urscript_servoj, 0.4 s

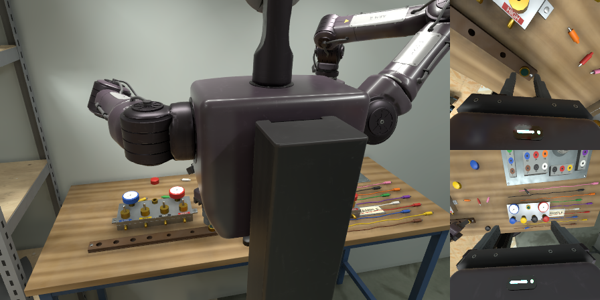R joints -12 133 25 117 -74 40 137, 405 -315 344, 0 0 -100, 0 -100 0, 110. L joints 90 24 -115 122 -68 -13 38, 313 68 61, 0 0 -100, 55 -84 0, 38. Torso joints 777. Base. Camera -478 201 673, 89 -19 -42, -21 -98 1
servoj([-0.2150, 2.3139, 0.4364, 2.0489, -1.2978, 0.6914, 2.3983]) # right
rq_move(0) # right
servoj([1.5754, 0.4227, -2.0038, 2.1244, -1.1946, -0.2253, 0.6651]) # left
rq_move(167) # left
set_torso([0.777])
set_base([0.000, 0.000, 0.0000])

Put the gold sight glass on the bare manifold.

servoj([1.5469, 0.4172, -2.0243, 2.0966, -1.1720, -0.2526, 0.6404]) # left
set_base([0.000, 0.000, 0.0004])
